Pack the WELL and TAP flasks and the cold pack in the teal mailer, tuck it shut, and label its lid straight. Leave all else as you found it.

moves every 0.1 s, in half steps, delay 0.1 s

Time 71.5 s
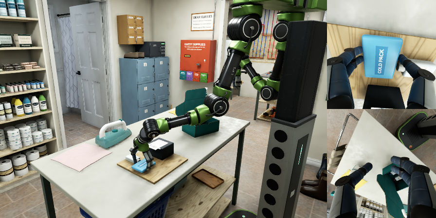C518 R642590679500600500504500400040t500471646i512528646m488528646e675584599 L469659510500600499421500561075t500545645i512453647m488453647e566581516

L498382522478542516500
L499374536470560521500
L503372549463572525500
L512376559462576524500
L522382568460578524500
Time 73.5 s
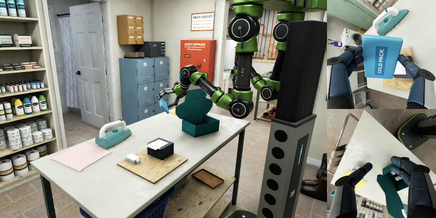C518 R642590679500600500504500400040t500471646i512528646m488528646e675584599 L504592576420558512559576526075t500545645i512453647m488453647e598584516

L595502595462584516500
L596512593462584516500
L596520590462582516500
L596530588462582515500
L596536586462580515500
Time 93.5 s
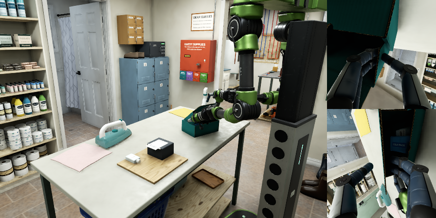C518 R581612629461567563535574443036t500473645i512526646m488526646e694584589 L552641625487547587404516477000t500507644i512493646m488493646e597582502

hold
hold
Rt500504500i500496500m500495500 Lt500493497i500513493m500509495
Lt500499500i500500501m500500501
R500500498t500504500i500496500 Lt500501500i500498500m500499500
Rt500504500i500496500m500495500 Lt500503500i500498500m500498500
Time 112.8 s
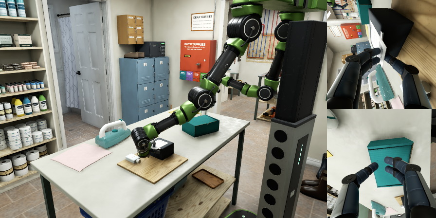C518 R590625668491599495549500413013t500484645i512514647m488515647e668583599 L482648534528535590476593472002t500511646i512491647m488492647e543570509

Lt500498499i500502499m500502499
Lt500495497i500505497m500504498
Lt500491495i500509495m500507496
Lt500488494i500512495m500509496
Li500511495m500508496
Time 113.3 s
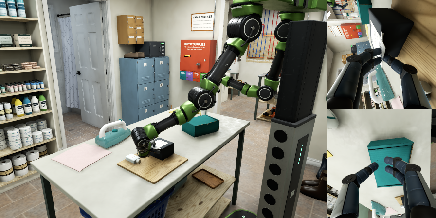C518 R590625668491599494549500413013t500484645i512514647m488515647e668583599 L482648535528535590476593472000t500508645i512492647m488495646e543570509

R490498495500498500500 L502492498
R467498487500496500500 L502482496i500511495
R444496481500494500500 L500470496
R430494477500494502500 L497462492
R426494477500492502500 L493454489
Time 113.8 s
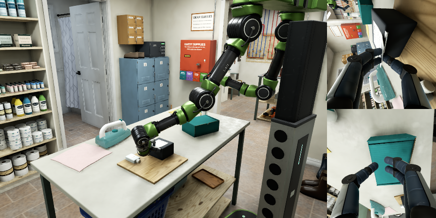C518 R582625665491599494552500414013t500484645i512514647m488515647e664582601 L481645534528535589476593471000t500507644i512494646m488495646e546572509

R426494477502492502500 L493450487
R428494477502492500500 L491444485
R428494477500494500500 L490438481
R428494477500494500500 L492432483500498498500
R428496477500494502500 L501428490499492492500
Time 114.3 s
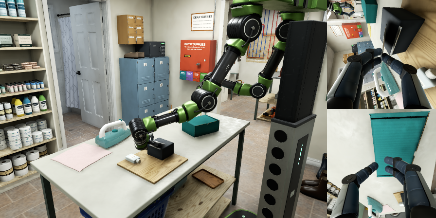C518 R566624661492599494556500417013t500484645i512514647m488515647e654580604 L479634531527535589476593471000t500507644i512494646m488495646e548573509

R428496475500492502500 L523434516494482481500
R426494475500492502500 L551446551485468468500
R428492477500492500500 L570464587476458462500
R428494477500492500500 L576480614467454463500
R441494482 L568494627463452470500
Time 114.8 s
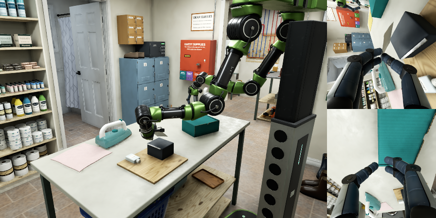C518 R551623656492599494560500420013t500484645i512514647m488515647e643575607 L487624541515542589502590457000t500507644i512494646m488495646e563580516

R463496488 L560504634460452478500i500509496m500509496
L554512634457452488500
L549514635458452498500
L548514633461452508500
L548510633466450519500
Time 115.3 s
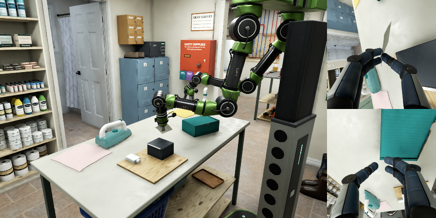C518 R546623654492599494561500421013t500484645i512514647m488515647e639573607 L497627569491567573527573437000t500507644i512494646m488495646e582584523

L550502631471452525500
L552496630481452532500
L554488628488456537500
L562484626498458540500
L569478623508462541500
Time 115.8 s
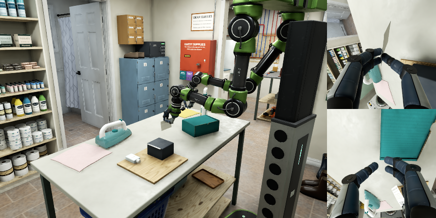C518 R546623654492599494561500421013t500484645i512514647m488515647e640573607 L506627596454571553533570436000t500507644i512494646m488495646e592585521

L579476618516466540500
L588478613523468536500
L596480606527470533500
L605486598534472527500
L612492591536472524500
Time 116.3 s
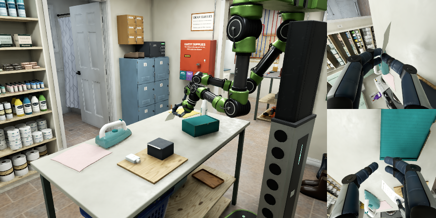C518 R546623654492599494561500421013t500484645i512514647m488515647e640573607 L523622619426548547526585455000t500507644i512494646m488495646e592585520

L598496570533478517500
L564498542521486510500
L529500515512494505500
hold
hold
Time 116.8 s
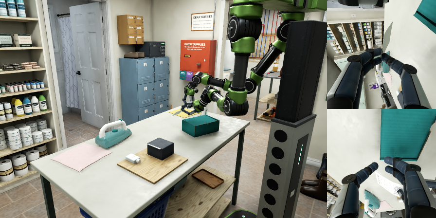C518 R546623655492599494561500421013t500484645i512514647m488515647e640573607 L536622628417534545523593470000t500507644i512494646m488495646e592585523

L500498498
hold
hold
hold
L500500500
Lt500491497m500510496
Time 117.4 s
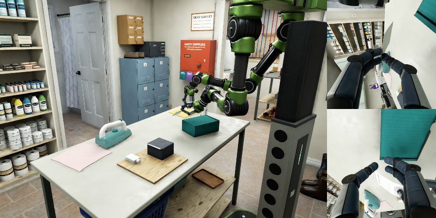C518 R546623655492599494561500421013t500484645i512514647m488515647e640573607 L535621628418534545523593471000t500507644i512494646m488495646e592585523

hold
hold
L502498498
hold
B500499499
B496492495
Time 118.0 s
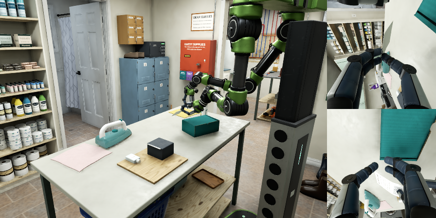C518 R546623655492599494561500421013t500484645i512514647m488515647e640573607 L535622628418534545523593471000t500507645i512494646m488495646e592585523

B488479486
B480465477
B474456471
B473453469
B475457472
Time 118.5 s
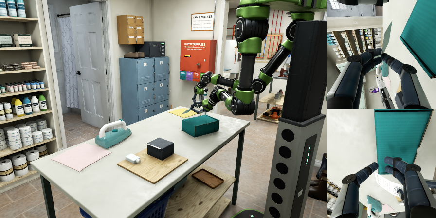C518 R575623665491599494555500416013t500484645i512514647m488515647e665574610 L563621639421534552520593469000t500507645i512494646m488495646e610585529

B482468479
B490483489
hold
hold
hold
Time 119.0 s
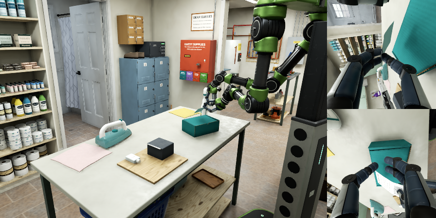C518 R589623668491599495552500414013t500484645i512514647m488515647e677573611 L576622643423534554519593468000t500507645i512494646m488495646e620585532

hold
hold
hold
hold
hold
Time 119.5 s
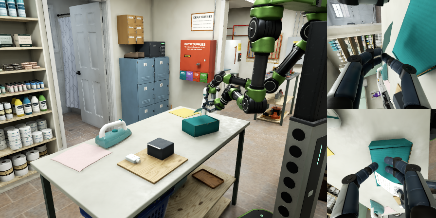C518 R591623669491599495552500414013t500484645i512514647m488515647e677574610 L577621644423534555519593468000t500507645i512494646m488495646e620585532

hold
hold
hold
hold
R491504493498500502500 L505516494
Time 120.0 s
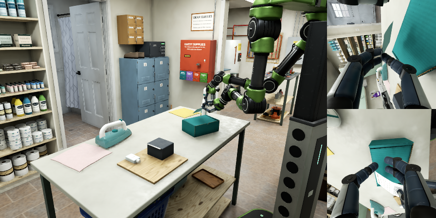C518 R589623668491599495552500414013t500484645i512514647m488515647e677573611 L576622643424534554519593468000t500507645i512494646m488495646e620585532

R473512487494500501500 L503536492
R455520484492500503500 L501552490m500511494
R449522483490500503500 L499554488498500498500
R452522481492500503500 L501548486496500498500
R456522480492500503500 L505540484492500495500
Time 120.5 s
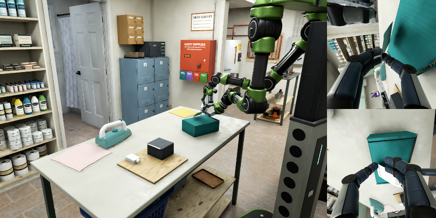C518 R581627666490599489552496414013t500484645i512514647m488515647e671570613 L576631642424535554519592467000t500507645i512494646m488495646e620585532

R460522480492500503500 L510532483489500493500
R462522480492500503500 L514528483487500491500
R464522480494500503500 L511526485485500491500
R464522478494500503500 L509524489487500491500
R468524479494500503500 L505516492490500495500
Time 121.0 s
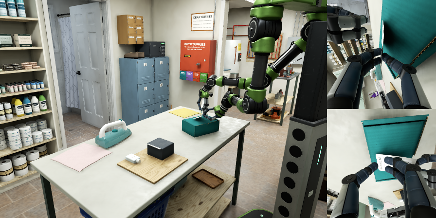C518 R573632662488598484552492415013t500484645i512514647m488515647e664565615 L578637639426544551524588459000t500507645i512494646m488495646e620585532

R468522479
R472524479496498504500 L502502498
R472520479496498504500
R481514484
R491506491
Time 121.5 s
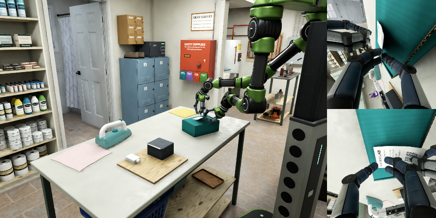C518 R566637658486597480553490416013t500484645i512514647m488515647e659560616 L578639638426546550525587457000t500507645i512494646m488495646e620585533

hold
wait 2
R502502498 Lt500495498i500505498m500505498
R500506498 Lt500499500i500501500m500501500
R498508498 L502500498t500502500i500498500m500499500
R498508498 Lt500503500i500497500m500497500
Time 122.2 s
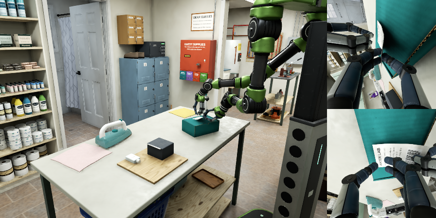C518 R566638657486597480553490416013t500484645i512514647m488515647e658559616 L578639638426546550525587457000t500507645i512493647m488494647e620585533

R500510496 Lt500504500i500496500m500496500
R500510496 L502500498t500509500i500492500m500491500
R500510496 Lt500513500i500490500m500489500
R498508498 Lt500513500
R500508496 L502500498t500510500m500494500
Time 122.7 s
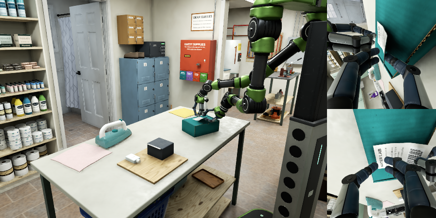C518 R565640657486597480553490416013t500484645i512514647m488515647e656558616 L578639638426546550525587457017t500519645i512484646m488485646e620585533

R498508498 Lt500506500
R500510498 Li500499500
R502512498 L500500500t500501500
R504512498 L500500502t500498500
R504512498 L500500504t500497500
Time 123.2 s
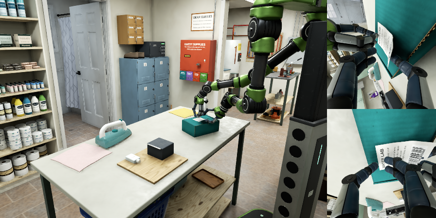C518 R565643657486597480553490416013t500484645i512514647m488515647e654556617 L578639638426546550525587457029t500527645i512481647m488481646e620585533

R502512498 L500498504t500496500
R502510498 L500498504
R502508498 L497498508t500497500
L495500512
Rt500498501 L493500515t500498501
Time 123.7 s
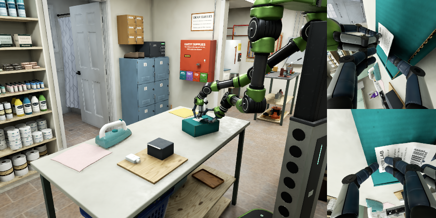C518 R564644657486597480553491416011t500486644i512515647m488515647e653554618 L577639640426546550525587458024t500522645i512481647m488481646e620585534

Rt500498502 L493500515
Rt500497502
hold
Rt500496502 L507500493
Rt500495502 L512498481
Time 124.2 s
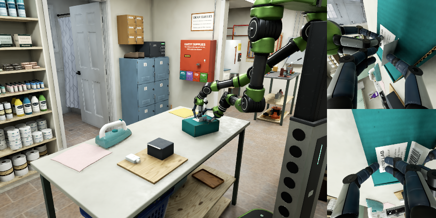C518 R564644657486597480553491415011t500487645i512515647m488515647e653554618 L576639642426546550525587457022t500519646i512481647m488481646e619584536

L517498473t500502500
Rt500494502 L517498469
Rt500494503 L519500470
Rt500493503 L517500469
L517498469
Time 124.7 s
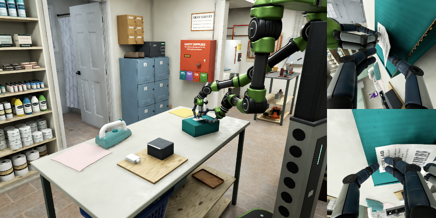C518 R564644657486597480553491415011t500487645i512514647m488515647e653554618 L579639637426546550525587458024t500521646i512481647m488481646e620585531

Rt500492503 L517498471t500499500
L512498481
Rt500492503 L507500489
Rt500491502
hold
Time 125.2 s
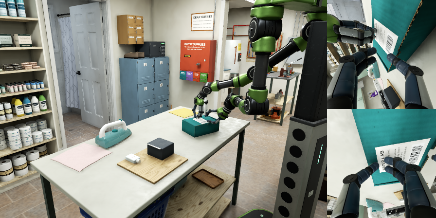C518 R564644657486597480553491415011t500486645i512514647m488515647e653554618 L581639632426546550525587457023t500520646i512481647m488481646e620585527

hold
R504508496t500490503
hold
L500502500
hold
Rt500490504
Rt500489504
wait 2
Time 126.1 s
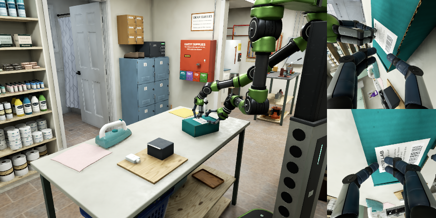C518 R565644657486597480553491415012t500486645i512514647m488515647e653554618 L581639632426546550525587458023t500520646i512481647m488481646e620585527

R507500493511500491500t500488503 L494490481
R511492489522502484500 L485482462
R516486483528502479500 L472474439
R520482478528502479500t500493502 L461470424
R523482468522502484500t500500501 L452468413500500500500
R530486459515502489500t500508498 L448466409
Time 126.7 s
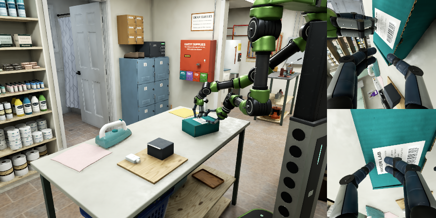C518 R567642655496600495551497414023t500474648i512514647m488515647e654559611 L576636623427546550526587457023t500520646i512481647m488481646e622583515

R533490451509500495500t500509497 L445466406
R535496449 L446468412
R531502453t500504499 L462478436
R526510462
R517516473t500501500
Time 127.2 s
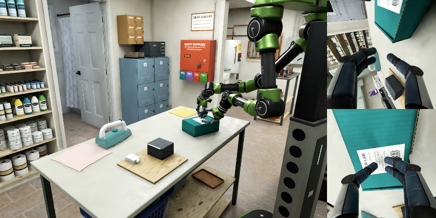C518 R573641645500600500551500414013t500484646i512514647m488515647e663567604 L566630606427546550526587457023t500520646i512481647m488481646e629580504

R511522485500500500500
R505520492502500502500
R504518496
hold
R504506498502500500500
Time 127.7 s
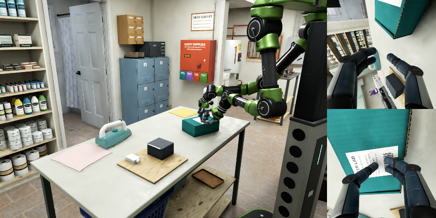C518 R574645643499600501551501414012t500485645i512514647m488515647e664568603 L565630605427546550526587457023t500520646i512481647m488481646e629580504

hold
R504504498
hold
hold
R504482498t500490500i500509500m500508500 Lt500508500i500492500m500492500
R508460499t500478500i500517500m500517500 Lt500516500i500484500m500484500
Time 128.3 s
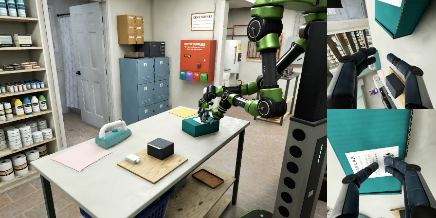C518 R574645643499600502551502414013t500485645i512514647m488515647e664568602 L565630605426546550526587457023t500521646i512481647m488480646e629580504

R518438506t500476500i500520500m500520500
R533428515t500486500
R553424529t500496500
R572422541498500500500
R588422549t500501500
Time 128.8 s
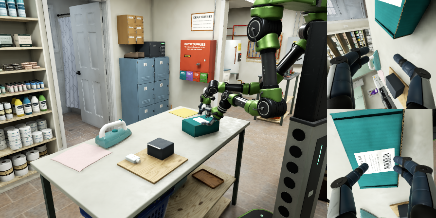C518 R579633646499600502551502414056t500462646i512535647m488535647e672573602 L565630605427546550526587457054t500536646i512465647m488465647e629580503

R594420551
R596420551498500498500
R590424549
R565446534 L502498498
hold
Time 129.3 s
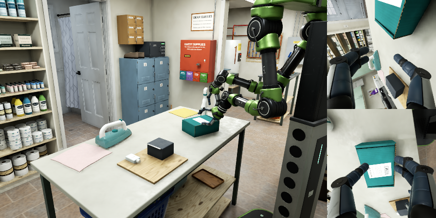C518 R598617656499600501551501414056t500463646i512536647m488536647e684578603 L565630605427546550525587457054t500536646i512465647m488465647e629580504

hold
hold
hold
R502498498
hold
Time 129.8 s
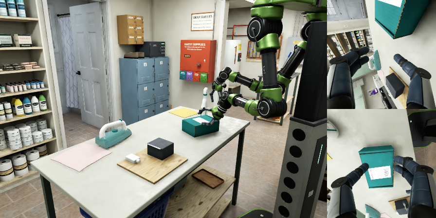C518 R600615658500600500551500414056t500463646i512536647m488536647e684578603 L565630605426546550526587457054t500536646i512465647m488465647e629580504

hold
hold
hold
hold
hold
